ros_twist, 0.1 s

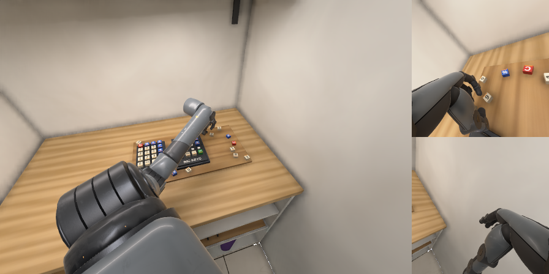R 450 -53 409, 0 0 -100, 100 -1 0, 96, tips 17 -13 122, 29 106 123, 6 107 125, -18 107 121. L 541 561 58, -1 -1 -100, -94 -35 2, 15, tips 17 -25 108, 26 -68 109, 6 -44 75, -13 -40 67. Base. Head 50 42. Camera 104 64 607, 48 57 -67, 76 -65 0

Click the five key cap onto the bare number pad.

right_twist: {linear: {x: 0.000, y: 0.000, z: 0.000}, angular: {x: 0.00, y: 0.00, z: 0.00}}
right_gripper: {position: 0.096}
right_thumb: {thumb_x: 0.000, thumb_y: 0.000, thumb_z: 0.000}
right_index: {index_x: 0.000, index_y: 0.000, index_z: 0.000}
right_middle: {middle_x: 0.000, middle_y: 0.000, middle_z: 0.000}
right_ring: {ring_x: 0.000, ring_y: 0.000, ring_z: 0.000}
left_twist: {linear: {x: 0.237, y: 0.048, z: -0.026}, angular: {x: -0.02, y: 0.02, z: 1.53}}
left_gripper: {position: 0.015}
left_thumb: {thumb_x: 0.000, thumb_y: 0.000, thumb_z: 0.000}
left_index: {index_x: 0.000, index_y: 0.000, index_z: 0.000}
left_middle: {middle_x: 0.000, middle_y: 0.000, middle_z: 0.000}
left_ring: {ring_x: 0.000, ring_y: 0.000, ring_z: 0.000}
cmd_vel: {linear: {x: 0.000, y: 0.000}, angular: {z: 0.00}}
head: {pan: 0.00, tilt: 0.00}
